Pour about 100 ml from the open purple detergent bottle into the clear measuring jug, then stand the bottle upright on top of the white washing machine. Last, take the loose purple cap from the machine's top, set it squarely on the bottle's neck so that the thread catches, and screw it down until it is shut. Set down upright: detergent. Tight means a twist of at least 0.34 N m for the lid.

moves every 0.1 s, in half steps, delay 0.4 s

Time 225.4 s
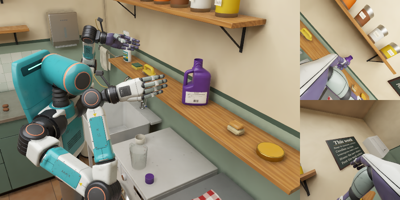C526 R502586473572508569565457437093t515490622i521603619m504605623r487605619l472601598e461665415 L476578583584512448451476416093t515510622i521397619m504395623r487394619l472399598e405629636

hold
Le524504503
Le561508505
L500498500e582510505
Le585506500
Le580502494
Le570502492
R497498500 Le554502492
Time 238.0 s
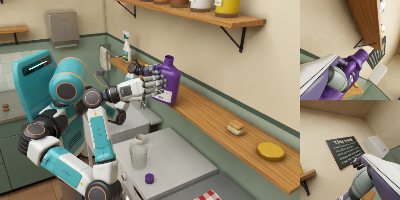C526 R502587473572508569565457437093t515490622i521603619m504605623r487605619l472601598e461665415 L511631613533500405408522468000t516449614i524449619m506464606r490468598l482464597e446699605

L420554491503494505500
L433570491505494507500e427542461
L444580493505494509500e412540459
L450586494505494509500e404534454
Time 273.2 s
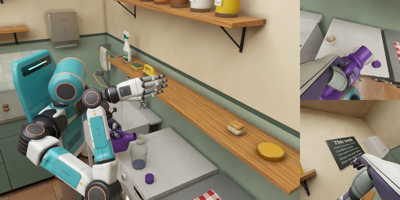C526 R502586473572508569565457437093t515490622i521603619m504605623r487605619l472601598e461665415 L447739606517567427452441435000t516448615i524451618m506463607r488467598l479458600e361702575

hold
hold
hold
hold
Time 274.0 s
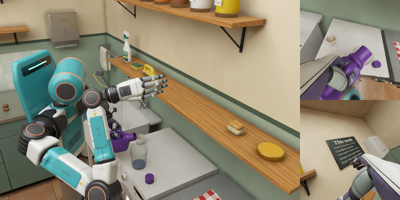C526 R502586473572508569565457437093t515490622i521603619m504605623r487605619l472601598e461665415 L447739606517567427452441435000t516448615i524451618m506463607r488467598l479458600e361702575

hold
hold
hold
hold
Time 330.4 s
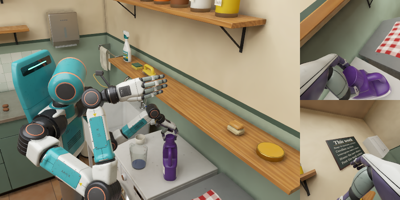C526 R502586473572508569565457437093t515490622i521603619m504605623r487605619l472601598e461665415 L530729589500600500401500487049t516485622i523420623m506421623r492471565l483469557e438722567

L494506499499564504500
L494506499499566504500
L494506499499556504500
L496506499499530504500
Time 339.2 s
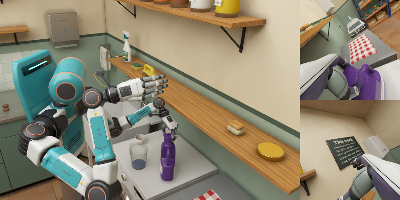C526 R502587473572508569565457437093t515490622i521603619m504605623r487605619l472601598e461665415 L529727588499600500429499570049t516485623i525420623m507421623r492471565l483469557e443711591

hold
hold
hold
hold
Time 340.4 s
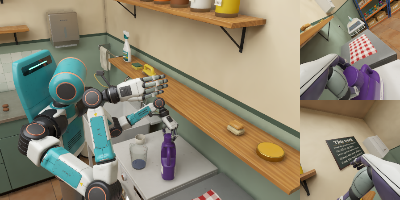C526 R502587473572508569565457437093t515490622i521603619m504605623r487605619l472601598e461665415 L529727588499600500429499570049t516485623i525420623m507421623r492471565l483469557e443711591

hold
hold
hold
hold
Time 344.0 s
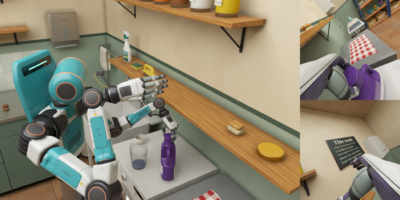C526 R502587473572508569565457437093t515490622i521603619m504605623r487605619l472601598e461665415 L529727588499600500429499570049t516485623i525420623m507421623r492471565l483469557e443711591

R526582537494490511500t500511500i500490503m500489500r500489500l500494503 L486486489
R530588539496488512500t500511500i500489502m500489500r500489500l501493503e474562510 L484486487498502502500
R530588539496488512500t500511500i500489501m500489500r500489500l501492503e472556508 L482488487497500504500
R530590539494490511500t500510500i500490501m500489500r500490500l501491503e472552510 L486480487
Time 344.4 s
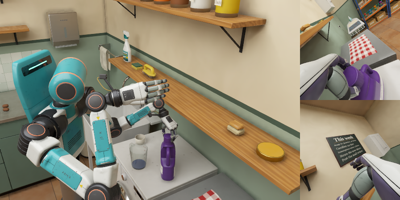C526 R505593476570512571568458440090t515495622i521599620m504601623r488600620l472598600e460669416 L528727588499600500429499570049t516485623i525420623m507421623r492471565l483469557e442711591

R530590539494490511500t500508500m500495500r500496500l500495502e472548511 L489482490500500502500
R530588541494488511500t500502500i500498500m500500499r500496500l500497501e474544512 L493490495
R528590541494488511500t500505500i500493500m500498500l500497501e474540512 L494498499
R526590541494490511500t500495500i500502500m500498500r500499500l499500500e476536512 L498496500
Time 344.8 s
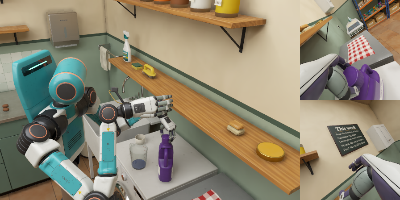C526 R512614486562521576576463447063t515508622i521586623m504587623r488587620l472589604e455682418 L525727585496600499429498570049t516485623i525420623m507421623r492471565l483469557e441713591

R524590540494490511500t500498500i499500500r500499500l500498500e478532512 L498494500
R521592542494488513500t500500499i500502500l500499500e480528513 L498494498
R517592541494488513500t501518497i500491499m500496499e482526513 L498494498
R515592541496490512500t500501500i500502500m500499500l500503499e481526515
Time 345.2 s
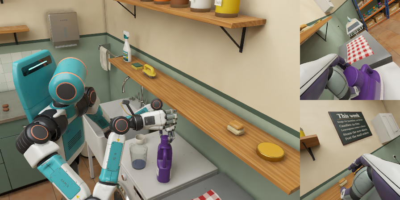C526 R519635496553529579584467456052t515514622i521579623m504583623r488582620l472584606e449692421 L524728584496600499429498571049t516485623i525420623m507421623r492471565l483469557e440713590

R513592543496490512500t500501500i500501500m500499500l500501500e483524515
R509592544494490511500t499493501i500504500m500502501l501498501e485520516 L496490499
R507594544494490509500m500501500e485520516
R503594541494490509500l500499500
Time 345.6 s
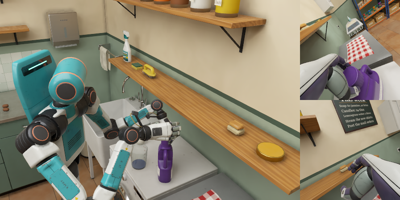C526 R524656506543538582590474465043t515520621i521577623m504580622r488581620l472583606e444699424 L524729584496600499429498571049t516485623i525421623m507421623r492471565l483469557e439713590

R501592543494490511500t500499500
R497594544494490511500
R495594544496490512500
R493594541496492510500e493512519
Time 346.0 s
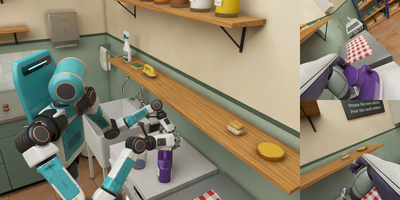C526 R526678516533544583594480473051t515515622i521581623m504581623r488581620l473582606e441704428 L524729584496600499429498571049t516485623i525420623m507421623r492471565l483469557e439713590

R491592543494492509500
R491594543494490509500
R491594543494490511500
R491592543494490511500
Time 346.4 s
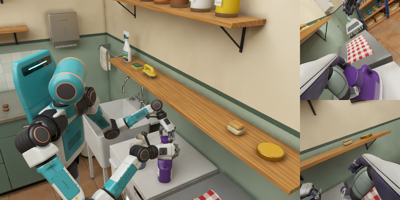C526 R526699526523549584597487481051t515515622i521581623m504581623r488581620l472583606e438708433 L524729584496600499429498571049t516485623i525420623m507421623r492471565l483469557e439713590

R491590543496492510500
R492586545497494508500e508502538
R494576548497494506500e511500542
R498562546497496504500e506502548
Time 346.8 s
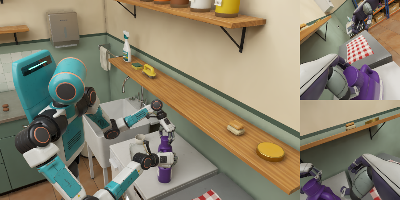C526 R524721536512554583599494489051t515514622i521581623m504581623r488581620l472583606e437710438 L524729584496600499429498571049t516485623i525420623m507421623r492471565l483469557e439713590

R499550544e508498546
R498536536e512492535
R500522524e512492522
R500510512e508496512
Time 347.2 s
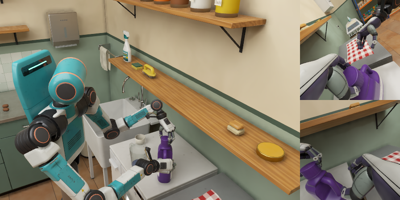C526 R522740546505557582600500494051t515514622i521581623m504581623r488581620l472583606e439710447 L524729584496600499429498571049t516485623i525420623m507421623r492471565l483469557e439713590

hold
hold
hold
hold
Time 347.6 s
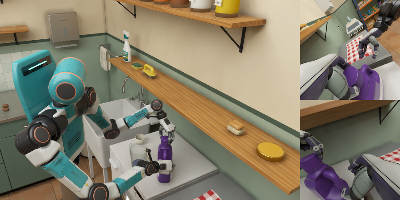C526 R523747554505557582600500494051t515514622i521581623m504581623r488581620l472583606e441709455 L524729584496600499429498571049t516485623i525420623m507421623r492471565l483469557e439713590

hold
R496498497
hold
hold
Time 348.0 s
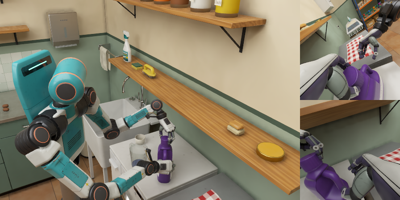C526 R523747554505557582600500494051t515514622i521581623m504581623r488581620l472583606e442709455 L524729584496600499429498571049t516485623i525420623m507421623r492471565l483469557e439713590

hold
hold
R497502506 L498492500
R498506512e506494511 L498494500
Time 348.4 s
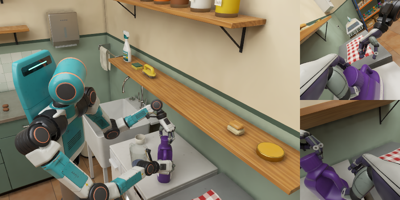C526 R523747554505557582600500494051t515514622i521581623m504581623r488581620l472583606e441709455 L524729584496600499429498571049t516485623i525420623m507421623r492471565l483469557e439713590

R499510518e512490514 L498496500
R501514520e513490520
R500516522e512490524
R500514524e512490526 L500498502
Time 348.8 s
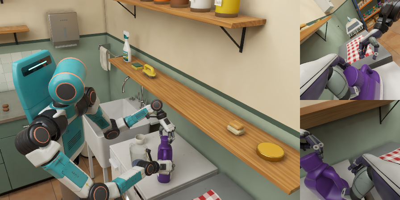C526 R522748554505557582600500494051t515514622i521581623m504581623r488581620l472583606e441709455 L524729584496600499429498571049t516485623i525420623m507421623r492471565l483469557e439713590

R500516524e510490526
R500516524e510490528
R502514523e505492529
R503512521e503494529
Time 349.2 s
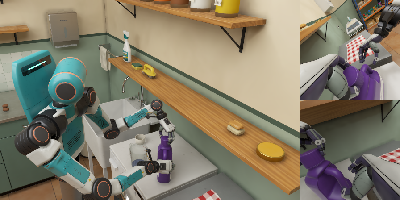C526 R523751559505557582600500494051t515514622i521581623m504581623r488581620l472583606e444707460 L524729584496600499429498571049t516485623i525420623m507422623r492471565l483469557e439713590

R499510516
R498508512
hold
hold
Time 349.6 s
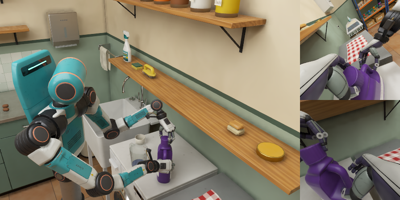C526 R523755564505557582600500494051t515514622i521581623m504581623r488581620l472583606e446705466 L524729584496600499429498571049t517485623i525420623m507422623r492471565l483469557e439713590

hold
hold
hold
R502500502
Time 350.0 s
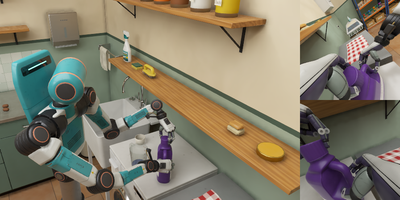C526 R523756567505557582600500494051t515514622i521581623m504581623r488581620l472583606e445705470 L524729584496600499429498571049t517485623i525420623m507422623r492471565l483469557e439713590

hold
hold
hold
hold
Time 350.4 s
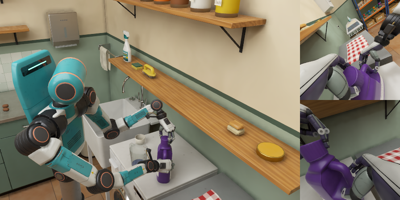C526 R523756567505557582600500494051t515514622i521581623m504581623r488581620l472583606e445705470 L524729584496600499429498571049t517485623i525420623m507422623r492471565l483469557e439713590

L500488500
hold
hold
hold
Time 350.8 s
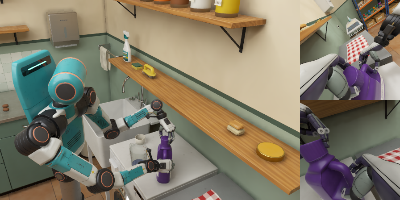C526 R523756567505557582600500494051t515514622i521581623m504581623r488581620l472583606e446704470 L524728584496600499429498571049t517485623i525420623m507422623r492471565l483469557e439713590

hold
R498498498 L498486500
hold
hold
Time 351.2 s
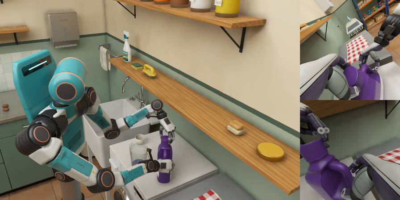C526 R524756567505557582600500494051t515514622i521581623m504581623r488581620l472583606e446704470 L524728584496600499429497571049t517485623i525421623m507422623r492471565l483469557e440713590

hold
Rt500501500i500499500m500499500r500499500l500499500 L496496497t502462487i497521497m499520494
Rt500504500i500495500m500495500r500495500l500495501 Lt501485497i499508499m500508498r500500499l501500500
Rl500496501 Lt500501500i500499500m500499500r500500501l501500500
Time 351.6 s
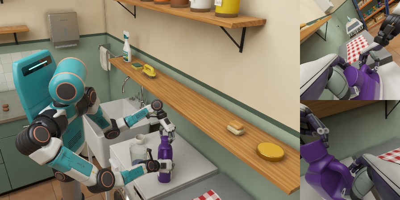C526 R524756567505557582600500494051t515514622i521581623m504581623r488581620l472583606e446704470 L524729584496600499429497571049t517485623i525421623m507422623r492471565l483469557e440713590

Ri500495500m500495500r500495500l500499500 L500496500r499500500l500500501
Rt500502500i500495500m500496500r500494500l500498500 Lt499500500m500499500r500500499l500500501
Ri500495500m500496500r500494500l500496501 Lt499500500i500499500m500499500r500500499
Rt500502500i500495500m500496500r500494500l500497501 Lt500501499i500498500m500497500
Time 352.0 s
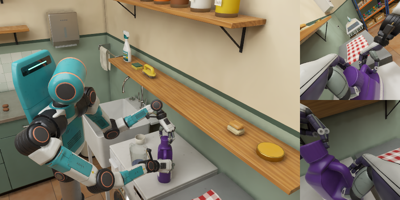C526 R523756567505557582600500494047t515516622i521578623m504578623r488579620l472580607e446704470 L524729584496600499429498571050t517486623i524420623m507421623r492471565l483469556e439713590

Rt500504500i500495500m500496500r500494500l500496501 Lt500505499i500494500m500494500r500500503l500500502
Rt500505500i500495500m500496500r500494500l500496500 Lt499507499i499492500m500492500r500500505l500501506
Rt500505500i500495500m500496500r500494500l500495500 Lt499507500i499490499m500490500r500498509l500499507
Rt500505500i500495500m500496500r500494500l500495500 Lt499507500i499490498m500490499l500500507
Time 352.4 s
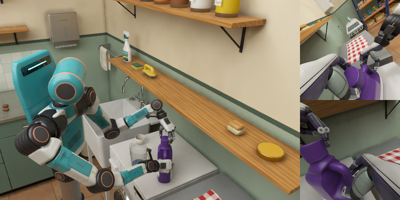C526 R523756567505557582600500494039t515519622i521572623m504573623r488572620l472577607e446704470 L524728584496600499429498571054t516488623i525418623m507419623r492472565l483469557e440713590

Rt500505500i500494499m500496500r500494500l500494500 Lt499504500i500494499m500494500r499498505l500499507
Rt500505500i500494499m500496500r500494500l500493500 Li500498500r499499504l499499507
Rt500505500m500496500r500494500 Li500501500m499501500
Rt499500500i500502501m500496501r500494500l500496500 Li500503501
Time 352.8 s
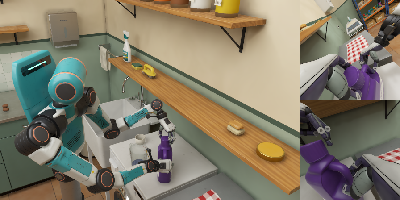C526 R523756567505557582600500494028t515524622i521566623m504568623r488565620l472572608e446704470 L524728584496600499429498571071t516495622i524408622m507410623r492471572l483469562e440713590

Rm500496500r500499499l500496500
Rt501516495i500494499m500497499r500501499l500496500
Rt504533486i499484495m500493496r500502499
Rt507545475i499476491m500488494r500499499
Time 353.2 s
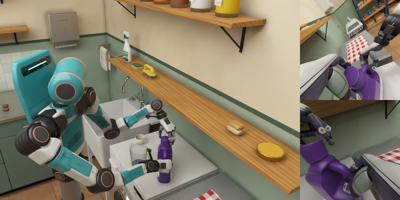C526 R523756567505557582600500494020t515527622i521562623m504564623r488558620l472565608e446704470 L524728584496600499429498571077t515498622i524405622m506406623r491469578l482468569e440713590

Rt506542476r501493497
Rt505540478i500478492m501486494l500499500
Rr501494498 L498504500500500498500
Rt505542476i497478492m501486494 L498508500501500496500
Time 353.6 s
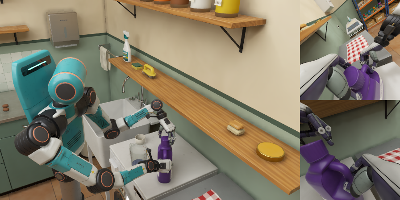C526 R523756567505557582600500494017t515530622i521561622m504563623r487559619l472560608e446704470 L524728584496600499429498571076t515498622i524407622m506407623r491469578l482468570e440713590

Rt505543474r500498499 L496504499503500496500
Ri490479492 L496500499503498496500
L498498500500480498500
L498498500500456500500
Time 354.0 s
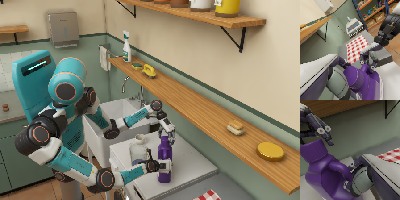C526 R524757567505557582600500494015t517529622i530558622m504562622r488555618l472559608e446704470 L524729584497600499429498571076t515498622i524407622m506407623r491469578l482468570e439713590

L498500498500432500500e476530451
L500500498500416500500
L500498500500410500500e484530424
L500498500502410500500
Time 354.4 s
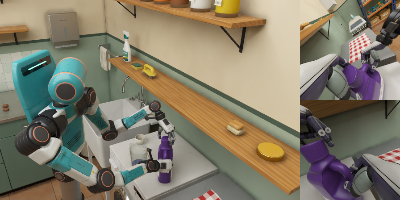C526 R524756567504557582600500495016t515530622i522559622m503562623r487556618l472559608e446704470 L524729584499600500422499562076t515498622i524407622m506407623r491469578l482468570e437715588

L498498498502410500500e494512452
Rm502486493r501499500 L498498498500410500500e496504485
L500500500500410500500e511498494
L500500500502408500500e529496495
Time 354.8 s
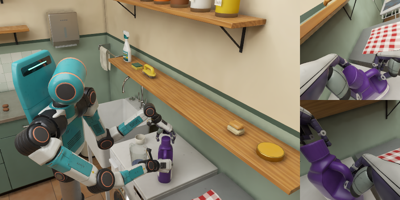C526 R523756567505557582600500495016t515530622i522559622m503562623r487556618l472559608e446704470 L524729584498600499400499503076t515498622i524407622m506407623r491469578l482468570e432721575

L500498498502408500500e543494475
L500498500500408500500
L500498498500410500500
L500498498500412500500e565484442
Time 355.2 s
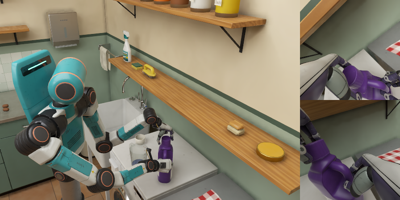C526 R523756567505557582600500494016t515530622i522559622m505562622r488556618l472559608e446704471 L523730584499600498421498439076t515498622i524407622m506407623r491469578l482468570e433723569

L500498498500422500500e560480443
L500500498500440502500e550480433
L498500498500466502500
hold
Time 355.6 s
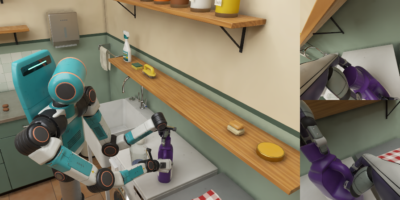C526 R523756567505557582600500494016t516530622i522559622m505562622r488556618l472559608e446704471 L523729584500600498479499402076t515498622i524407622m506407623r491469578l482468570e444721559

hold
hold
Rr500500501
hold
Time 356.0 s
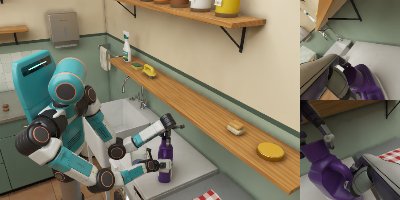C526 R523756567505557582600500494016t516530622i522559622m505562622r488556618l472559608e446704471 L524729584501600498517498401076t515498622i524407622m506407623r491469578l482468570e454717547

hold
Rr500498500
hold
hold
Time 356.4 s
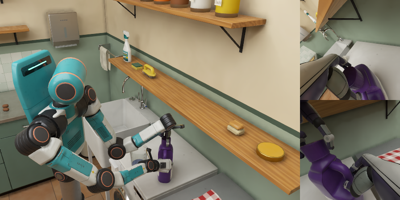C526 R523756567505557582600500494016t516530622i522559622m505562622r488556619l472559608e446704471 L524729584500600498516498401076t515498622i524407622m506407623r491469578l482468570e454717547

hold
L500498498t500498500i500502500m500502500
L503498496t500495500i500505501m500505500e502498490
Rt507544473r500499500 L503498496i500504501
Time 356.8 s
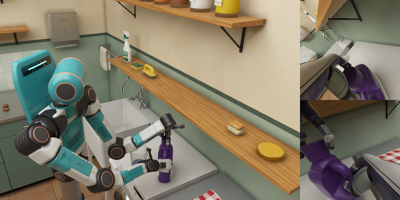C526 R523756567505557582600500494016t516530622i522559622m505562622r488556619l472559608e446704471 L524729584500600498516498401076t515498622i524407622m506407623r491469578l482468570e454717547

L501498496t500496500i500506501m500505500
L500498498t500497500i500505500m500505500
L500498498t500497500i500503500m500505500
Rr501500500 Li500502500m501505500
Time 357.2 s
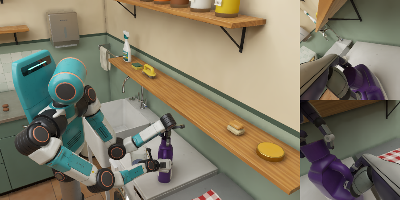C526 R523756567505557582600500495016t516530622i522559622m505562622r488556619l472559608e446704471 L524729584500600498516498401070t515495622i524410623m506410623r491469578l482468570e455717546

Lt500497500i500504500m501505500
Lt500497500m500501500
Rr500498500 Lt500496500
Lt500496500i500497500m500499500
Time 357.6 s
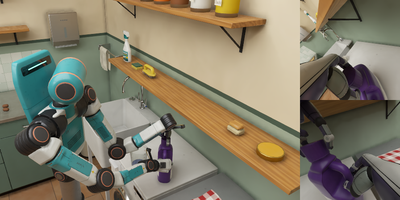C526 R523756567504557582600500495016t516530622i522559622m505562622r487556619l472559608e446704471 L524729584500600499516498401061t515491622i524415623m506416623r491469578l482468570e455717546

hold
Rr500501500 Lt500499500i500499500
Rr500502501 Lt501485498i499510500m500510499r500500498l501500499
Lt503468491i498519499m499519496r501501496l502500497
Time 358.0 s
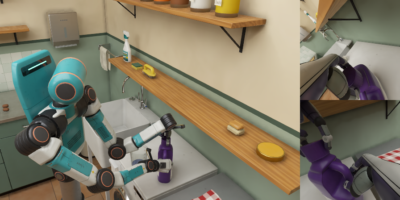C526 R523756567505558582600500495016t516530622i522559622m505562622r488556619l472559608e446704470 L524729584500600498516498401055t515488622i524418623m506417623r491469578l482468570e455717546

Rr500499500 Lt504456483i498525497m499525493l502501496
Li498523497r500501496l502501496
Rr500499499 Lt505457483i498524497m500524493r500501496l501501496
Lr500501496l501501496
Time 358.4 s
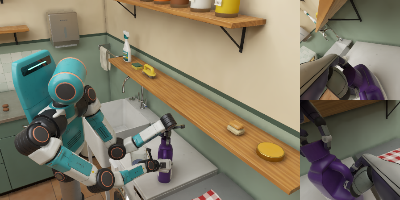C526 R523756567505558582600500495016t516530622i522559622m505562622r488557620l472559608e446704471 L524729583500600498516498401052t515485622i524418623m506418623r491469577l482468569e455717546

Rr501498499 Lt505457482r500501496l501500496
Rr501495499 Lr500501496l501500497
Lr500501496l501500497
Li497524496r500501496
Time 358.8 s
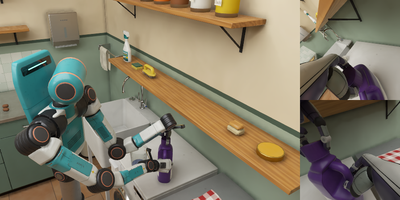C526 R523756567504557582600500495016t516530622i522559622m505562622r487558620l472559608e446704471 L524729583500600498516498401049t515484622i524419623m506419623r492470573l483469564e455717546

Rm499487494r500499500
Rr500501500 Lr500500496l500499499
hold
hold
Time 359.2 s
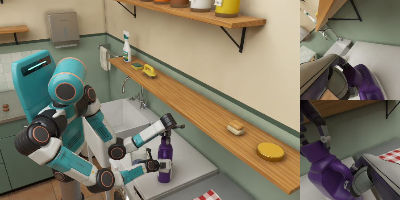C526 R523756567504557582600500495016t516529622i521559622m505562622r488557620l472559608e446704470 L524729583500600498516498401049t515484622i524419623m506419623r492472569l484470559e455717546

Rr501496499
Li498523497r500500497l500500499
hold
Rr500498499
